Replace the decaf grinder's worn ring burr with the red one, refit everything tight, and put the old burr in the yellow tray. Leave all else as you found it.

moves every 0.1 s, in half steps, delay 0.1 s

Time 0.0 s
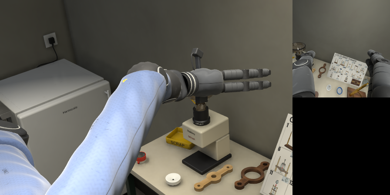C527 R545620501572530562569477432152t500408677i515590678m485590678e456594341

R496496500
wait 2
R498496498 B500500501
R497496494 B500500502
R497496494 B500500502
R497496494500502500500 B500500503
R497496492 B500500503
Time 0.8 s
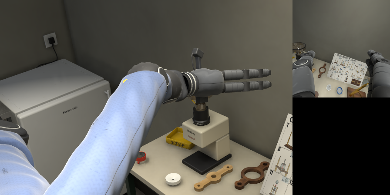C527 R545620501572531563569477432152t500408677i515590678m485590678e455594341

R497496490 B500500503
R497496488500502500500 B500500504
R497496488 B500500505
R499498488500502498500 B500500505
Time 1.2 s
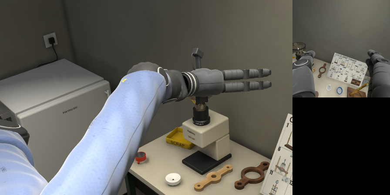C527 R545620501572531563569477432152t500408677i515590678m485590678e454593341

R498498486500502498500 B500500505
R498498484500504500500 B500500506
R498496482 B500500507
R498496482500502500500 B500500507
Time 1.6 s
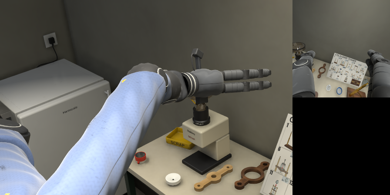C527 R545620501572530562569477431152t500408677i515590678m485590678e453592342

R498496480500502500500 B500500507
R497496478500504500500 B500500508
R497496478 B500500508
R499498478500504500500 B500500508
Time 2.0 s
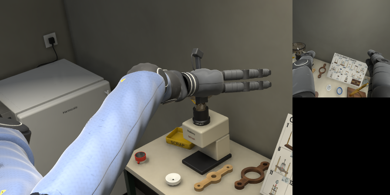C527 R545620501572530562569477432152t500408677i515590678m485590678e452591342

R499498476 B500500509
R499498476500504500500 B500500509
R499496474500504500500 B500500510
R498496472498504500500 B500500510
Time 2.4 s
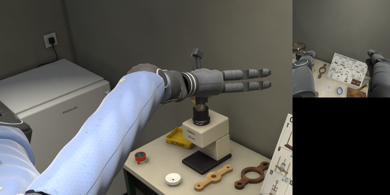C527 R545620501572530563569477431152t500408677i515590678m485590678e450590343

R498496472498504500500 B500500510
R500498470500504500500 B500500511
R500498470500504500500 B500500511
R500498470500506500500 B500500511
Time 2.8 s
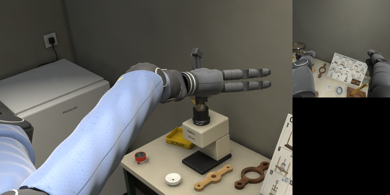C527 R545620501572530563569477432152t500408677i515590678m485590678e447589344

R500496468 B500500512
R500496468500504500500 B500500512
R500496466500506500500 B500500512
R500498468500506500500 B500500512
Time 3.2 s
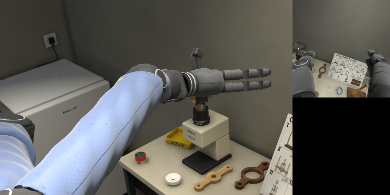C527 R545620501572530563569477432152t500408677i515590678m485590678e445589344

R500498466500506500500 B500500513
R500498466 B500500513
R500498466498504500500 B500500513
R501496464500506500500 B500500513
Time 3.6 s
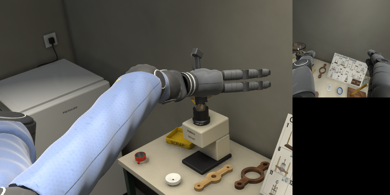C527 R545620501572530563570477432152t500408677i515590678m485590678e442589345

R501498464500506500500 B500500513
R501498464500506500500 B500500514
R499498464500506500500 B500500514
R499498464500506500500 B500500514
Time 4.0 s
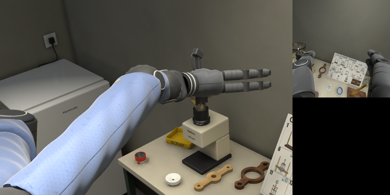C527 R545620501572530563569477432152t500408677i515590678m485590678e441590346

R499498464498506500500 B500500513
R501496464498506500500 B500500513
R501496464500506500500 B500500514
R501498464500506500500 B500500514
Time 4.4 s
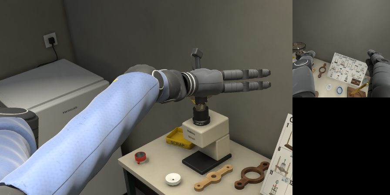C527 R545620501572531562569477432152t500408677i515590678m485590678e437590348

R501498464500506500500 B500500514
R501498464 B500500514
R499498464500504500500 B500500514
R501498464500506500500 B500500514
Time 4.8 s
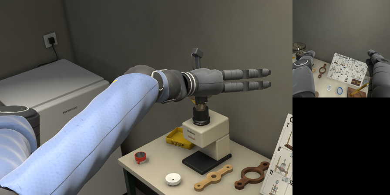C527 R545620501572530563570477432152t500408677i515590678m485590678e436592348

R501498464498506500500e470518486 B500500514
R501498464498506500500e474528485 B500500513
R502498466500506500500e478538485 B500500513
R502498466500506500500e482548482 B500500514
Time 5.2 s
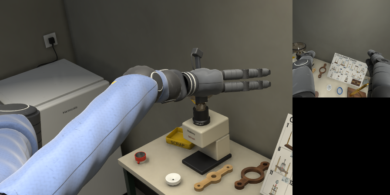C527 R545620501572531563569477432152t500408677i515590678m485590678e434595349

R502498466500506500500e490566483 B500500513
R500498468498506500500e496576482 B500500513
R500498468498506500500e500578488 B500500513
R502496469498506500500e501574490 B500500513
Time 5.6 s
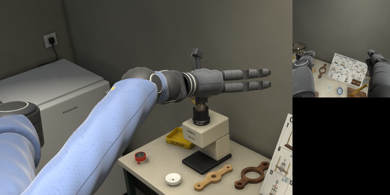C527 R545620501572530563570477432152t500408677i515590678m485590678e436608350

R502496469500506500500e499574492 B500500512
R500498470500506500500e501572496 B500500512
R500498470e500568496 B500500512
R500498472498504500500e502566498 B500500512
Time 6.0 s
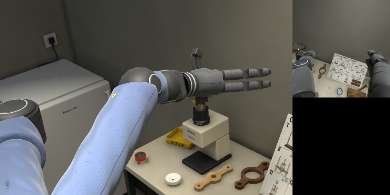C527 R545620501572530563569477432152t500408677i515590678m485590678e441627353

R500498472498506500500e506564503 B500500511
R501496474498506500500e506558503 B500500511
R500498472500506500500e503554508 B500500511
R501498474e501552508 B500500511
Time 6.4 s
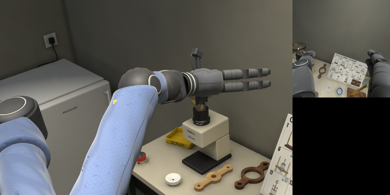C527 R545620501572530563570477432152t500408677i515590678m485590678e446640357

R499498476498504500500e505550507 B500500510
R499496476498504500500e505548507 B500500509
R499496478500504500500e503544510 B500500509
R501498478500504500500e501542508 B500500509
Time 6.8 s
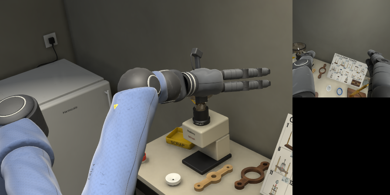C527 R545620501572530563570477432152t500408677i515590678m485590678e450650362

R499498480498504500500e505538509 B500500509
R499498480498504500500e505534509 B500500508
R500496482500504500500e503534510 B500500508
R500498482500504500500e501532508 B500500508
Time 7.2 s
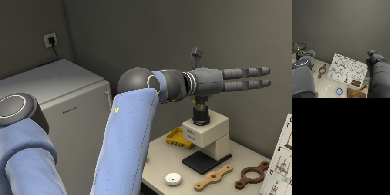C527 R545620502572530563570476432152t500408677i515590678m485590678e453655365

R500498484e501528508 B500500507
R500498486498504500500e505526507 B500500506
R498498486e503524508 B500500506
R499496488500502500500e501522508 B500500505
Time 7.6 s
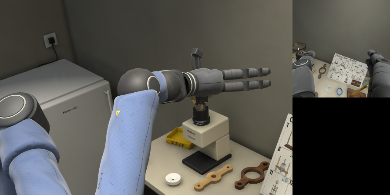C527 R545620502572530563569476432152t500408677i515590678m485590678e456661369

R499498488500502500500e499522506 B500500505
R499498490e501518508 B500500505
R499496492500502500500e503516508 B500500504
R499498494e501516506 B500500503
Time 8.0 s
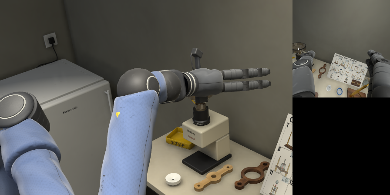C527 R545620502572530563570476432152t500408677i515590678m485590678e458665372

R499498494500502500500e501514506 B500500503
R498498496e501512506 B500500503
R498498498e503510508 B500500502
R498496498e500510504 B500500502
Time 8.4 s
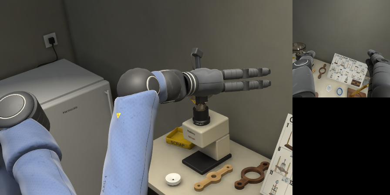C527 R545620502572530563569477432152t500408677i515590678m485590678e459667374

Re500508504
R498498500
hold
hold
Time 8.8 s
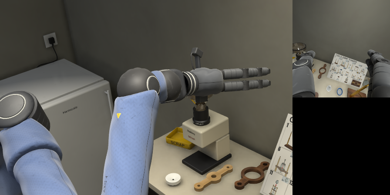C527 R545620502572530563570477432152t500408677i515590678m485590678e459668374

hold
R491504527498500502500t500508500i500492500m500492500
R487512554497502506500t500512500i500488500m500488500
R480518581494502513500t500511500i500489500m500489500
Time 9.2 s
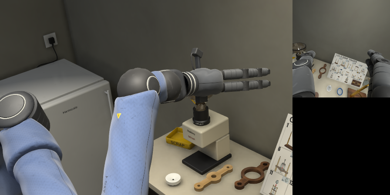C527 R544621505571531563570477432149t500413677i515585679m485585679e463663375

R474524600492502517500t500509499i500490499m500490499e587402533
R473526606491504521500t500506500i500489500m500489500e603386548
R475526604491506523500t500506500i500496500m500496500e604378559
R476524598489506524500t500506500i500495500m500495500e604380576
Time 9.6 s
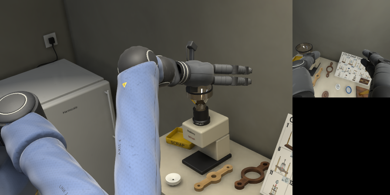C527 R540627525568544559571483431123t500425677i515571678m485571678e483639384

R476522594489506524500t500498500i500498500m500498500
R478520583491506521500t500506502i500490501m500490501
R482516567492504517500t500503500i500498500m500498500
R487512554492504513500i500501500m500501500e544436559
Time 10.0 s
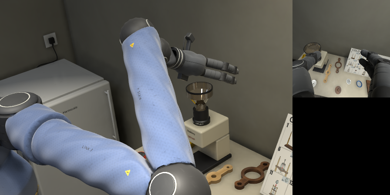C527 R536632541563557553570490429117t500428678i515567679m485567679e499622399

R486512550492504513500t500509500i500494500m500494500e533430550
R484512550494504513500t500499499i500501499m500501499e527432551
R486512548493504511500t500498499e522438548
R488512546493504511500e520444548
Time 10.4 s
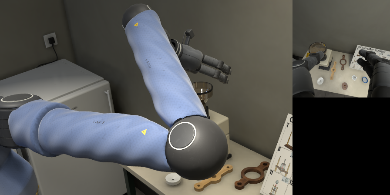C527 R534635553558566548569493428105t500435678i515562679m485562679e508607412

R488512548495504511500e520454550
R488512548496504513500e519456552
R486514546495504511500i500501500m500501500e516458550
R487512544495504511500e514460551
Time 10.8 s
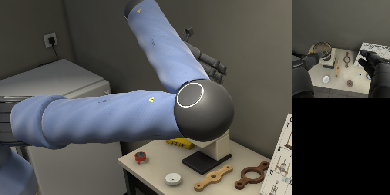C527 R532639564553574543566496425112t500431677i515566678m485566678e515592428

R485512542495504511500e514466551
R487512542495504509500e514470551
R487514542495502509500e512474551
R487516544495502509500e512478549
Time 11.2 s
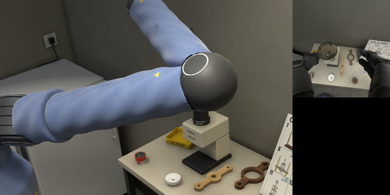C527 R530643573549579538564498423113t500431677i515567678m485567678e519585441

R487516542495504509500e515484553
R487518542497504508500e513488553
R487518542497502508500e512490547
R487520540497502506500e514498549
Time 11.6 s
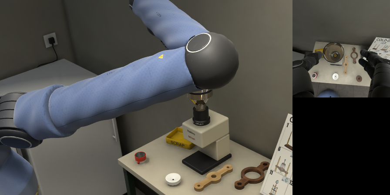C527 R528647582545583534562499422113t500431677i515567678m485567678e521581451

R489526538497504506500e516506550
R489534538497502506500e514506547
R491534525499502504500e503492526
R493530509e493482505
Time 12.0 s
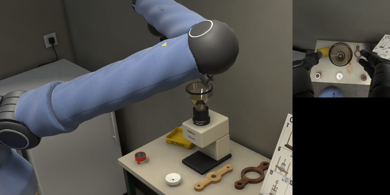C527 R526654590541586530560499420113t500431677i515567678m485567678e524579463

R494514499e493490493
R496500497
R498496498500500502500
hold
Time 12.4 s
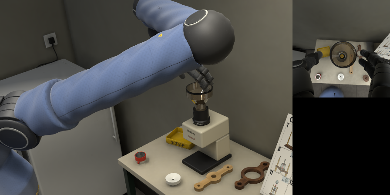C527 R525658592541586530560500420113t500431677i515567678m485567678e522574464

hold
hold
hold
R496496497
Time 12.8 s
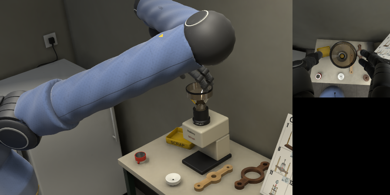C527 R526658592540587530560500420113t500431677i515567678m485567678e522574465

R494494497
hold
R496494499
hold
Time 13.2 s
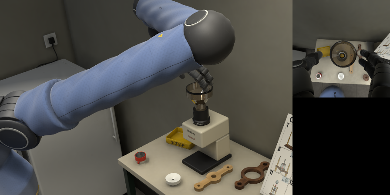C527 R525658592540587530560500420113t500431677i515567678m485567678e522574464

hold
R506502501e495490493
R516508502e487474490
R514510500e487474490
R508510499t500505500i500495500m500495500e491484491
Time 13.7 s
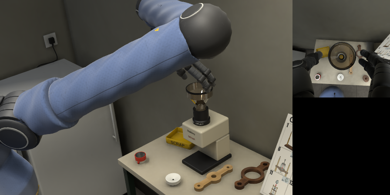C527 R528660592540587529560500420113t500431677i515567678m485567678e520570464

R504512500t500506500i500494500m500494500e493488495
R500520498i500494500m500494500e496490497
R498528498i500494500m500494500e494486501
R498532498i500494500m500494500e500496500
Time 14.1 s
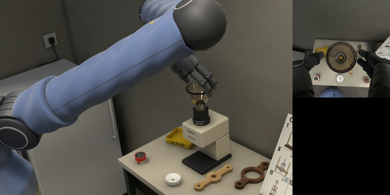C527 R529664592540587529560500420101t500437677i515561678m485561678e518565464

R496528499t500502500i500494500m500494500e506510501
R496520499t500504500i500494500m500494500
R496510499t500504500i500499500m500500501
Rt500500501i500499500m500499500
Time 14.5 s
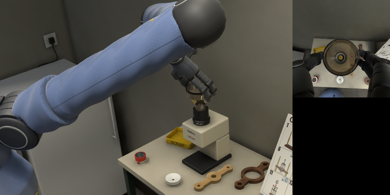C527 R529670592540587529560500420095t500439676i515556678m485556678e518564466

Rt500510500i500491500m500491500
Rt500520499i500483500m500482499
Rt500528497i500477498m500477498
hold
Rt500528497i500476498m500476498
hold
R496494500
R496482500
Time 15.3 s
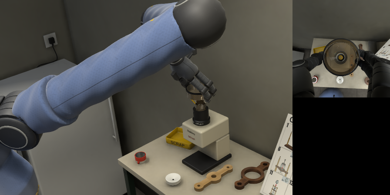C527 R529670592540587529560500420091t500441677i515555678m485555678e518565466

R496470500
R494462499
R492466499502498500500
R488474501
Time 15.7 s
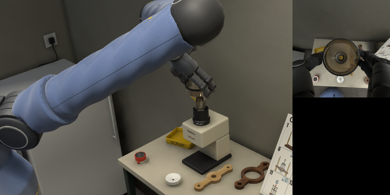C527 R528665592540587530560500420091t500441677i515554678m485554678e516562465

R481482506
R462486517500498500500
R439486528500496500500
R420490536500494500500
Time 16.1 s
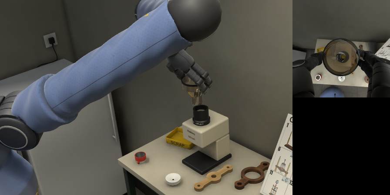C527 R524662594539587531561500421091t500441677i515554678m485554678e515560467

R408502542498492500500
R408520542500490500500
R412540541500490502500
R424560536500488502500
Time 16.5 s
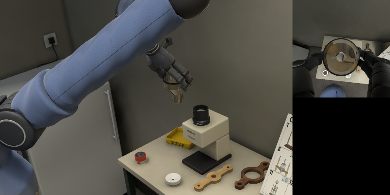C527 R504665605538587532566499425091t500441677i515554678m485554678e512550488

R435576528500488502500
R448588521502488502500
R458594517502488502500
R467600512502488502500
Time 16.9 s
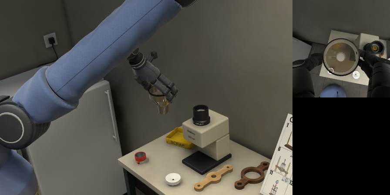C527 R491683611535587535572499430091t500441677i515554678m485554678e513553507

R475602509502488500500
R482604504502490500500
R488604501502490500500
R492600499502492502500
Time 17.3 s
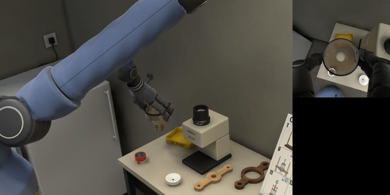C527 R486705614533587537577499436091t500441677i515554678m485554678e517564521

R496592499502494502500
R498576498502494500500
R498560498
R500542498
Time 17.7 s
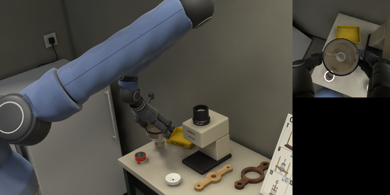C527 R486723614531587539580499439091t500441677i515554678m485554678e521573527

R500528498
R498512498
R498502496
hold
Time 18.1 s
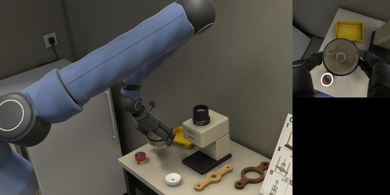C527 R486730614531587540580499440091t500441677i515554678m485554678e522578530

hold
hold
hold
hold
R498498500
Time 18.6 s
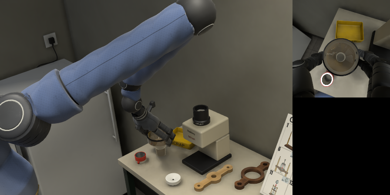C527 R486730614530587540580500440091t500441677i515554678m485554678e522578530

hold
hold
Rt500521499i500482499m500482499
R498498500500502502500t500507500i500494500m500494500
Rt500499500i500501500m500501500
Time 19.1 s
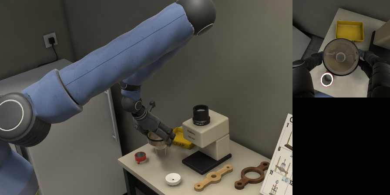C527 R486730614530587540580500440091t500441677i515554678m485555678e522578530

R498496498t500498500i500502500m500502500
R498496498502502500500t500497500i500503500m500503500
R498492498t500496500i500504500m500504500
R498474498t500491500i500511500m500511500
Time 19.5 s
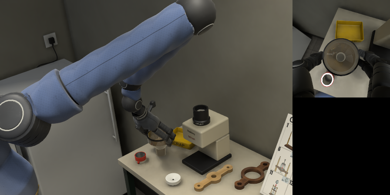C527 R486730614530587540579500439098t500437677i515557678m485558678e522578530

R498450498500504502500t500507500i500495500m500495500
R498422498505518509500t500517500i500488500m500488500
R498402498510536519500t500516500i500488500m500488500
R504400498516560528500i500495500m500495500
